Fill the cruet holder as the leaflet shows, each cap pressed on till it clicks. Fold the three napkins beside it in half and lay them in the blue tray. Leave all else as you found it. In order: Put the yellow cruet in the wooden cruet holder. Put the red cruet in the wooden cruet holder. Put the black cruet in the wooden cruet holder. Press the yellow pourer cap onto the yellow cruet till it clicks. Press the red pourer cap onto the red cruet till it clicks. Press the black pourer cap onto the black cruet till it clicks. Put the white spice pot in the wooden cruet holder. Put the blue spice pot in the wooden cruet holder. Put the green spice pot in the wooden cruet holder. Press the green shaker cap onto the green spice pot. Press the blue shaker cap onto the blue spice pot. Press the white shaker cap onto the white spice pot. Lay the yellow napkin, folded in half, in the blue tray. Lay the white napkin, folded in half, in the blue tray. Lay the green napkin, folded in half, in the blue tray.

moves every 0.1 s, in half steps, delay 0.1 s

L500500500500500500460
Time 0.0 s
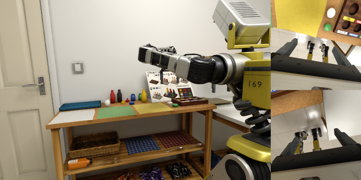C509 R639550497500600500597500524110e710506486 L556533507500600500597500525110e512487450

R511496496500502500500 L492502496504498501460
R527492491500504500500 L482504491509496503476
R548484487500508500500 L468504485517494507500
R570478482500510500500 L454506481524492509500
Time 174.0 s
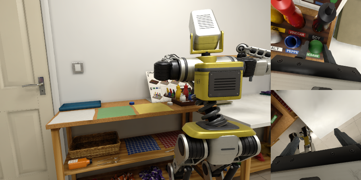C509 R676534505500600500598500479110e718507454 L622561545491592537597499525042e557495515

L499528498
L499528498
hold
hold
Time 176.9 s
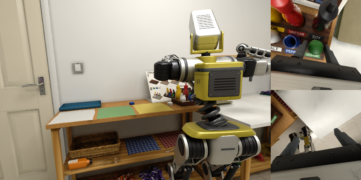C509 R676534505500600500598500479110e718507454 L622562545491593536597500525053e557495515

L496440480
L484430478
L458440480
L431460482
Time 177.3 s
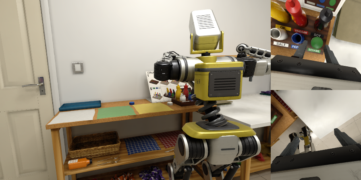C509 R676534505500600500598500479110e718507454 L619549541491593536597500525053e551487515

L416476487e418466505
L412482488
L411484491
L412486493
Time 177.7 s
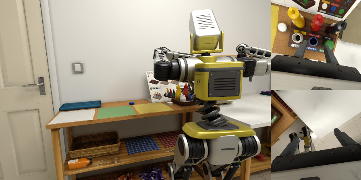C509 R676534505500600500598500479110e718507454 L602544538491593537597500525053e533481515

L412488494
L410492495
L410496500
L411500503
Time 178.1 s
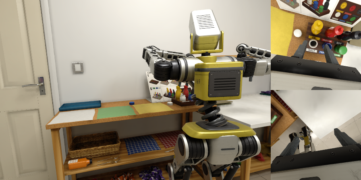C509 R676534505500600500598500479110e718507454 L585542536491593536597499525053e518480513

L411502505
L411502505
L409504506
L409504506
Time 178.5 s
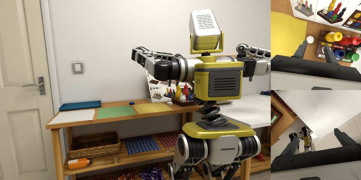C509 R676534505500600500598500479110e718507454 L563542537491593536597500525053e495483505

L412504507e425514450
L412506507501502502500e428514445
L410508508
L410510508
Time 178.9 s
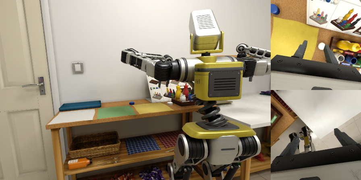C509 R676534505500600500598500479110e718507454 L546543538491593536597500524053e483486496

L413514509
L413516511
L414520513
L414524513
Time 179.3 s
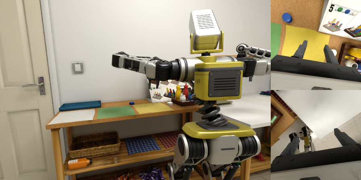C509 R676534505500600500598500479110e718507454 L525546540491593537597500524053e468494480

L414526515
L416528514
L417530516
L419532515
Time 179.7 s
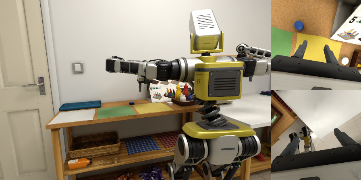C509 R676534505500600500598500479110e718507454 L507552543491593537597500524053e462501469

L422538519
L429542521
L446548521
L465548522e501502504
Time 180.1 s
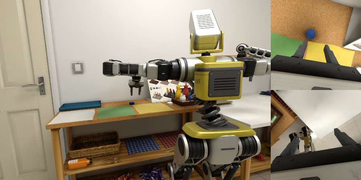C509 R676534505500600500598500479110e718507454 L491561547491593536597500524053e460505465

L480538517
L489526512
L496514506
L499504503
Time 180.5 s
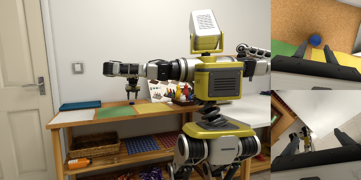C509 R676534505500600500598500479110e718507454 L487568550491593537597500524053e461505466

hold
hold
L501506502
L499512504
L498518507
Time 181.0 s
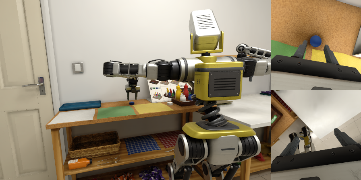C509 R676534505500600500598500479110e718507454 L487569551491593537597500524053e461505467

L499522509
L499524509
L499524509499498498500
L497522509
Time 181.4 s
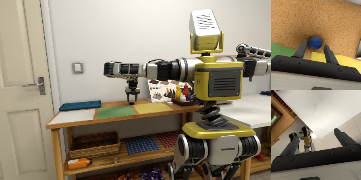C509 R676534505500600500598500479110e718507454 L486574553491593536597500524053e462506469

L499518509500500500500
L500512506
L499508503
hold
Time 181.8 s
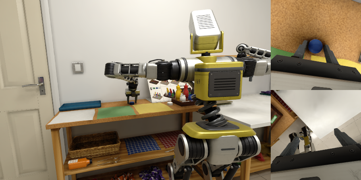C509 R676534505500600500598500479110e718507454 L486577554491593536597500525053e462506471

L500502500
hold
hold
L500500500500500500460
L500500500500500500460
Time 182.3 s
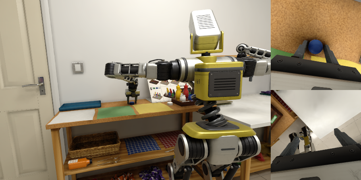C509 R676534505500600500598500479110e718507454 L486578554491593536597500525049e462506471

L500500500500500500460
L500500500500500500490
L500500500500500500490
L500500500500500500490
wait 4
L502484499
L503464497
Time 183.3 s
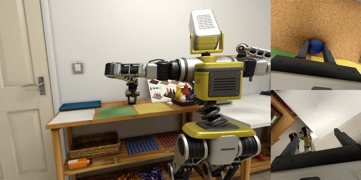C509 R676534505500600500598500479110e718507454 L486577554491593536597500525041e462506471

L506442494
L510428493
L524426488
L535432485
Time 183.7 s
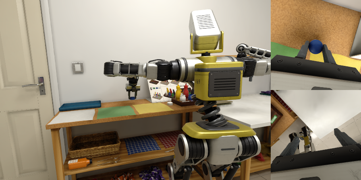C509 R676534505500600500598500479110e718507454 L489563552491593536597500525041e462504468

L551446482e504478505
L563460480
L573472479
L576480480
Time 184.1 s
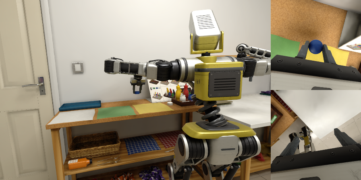C509 R676534505500600500598500479110e718508454 L502553548491593536597500525041e463500471

L576484480
L577484478
L577484479
L576486482e529472543
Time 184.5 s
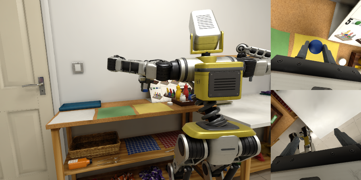C509 R676534505500600500598500479110e718508454 L518549544491593536597500525041e467496479

L579486483
L579488483
L579492485496500499500
L579494485493500498500
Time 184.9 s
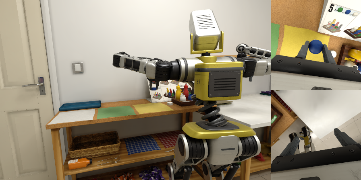C509 R676534505500600500598500479110e718508454 L535547540491593535597500525041e475490490

L580496489492500496500
L580498489491500497500e560478550
L581498491491500497500
L582498493493500498500
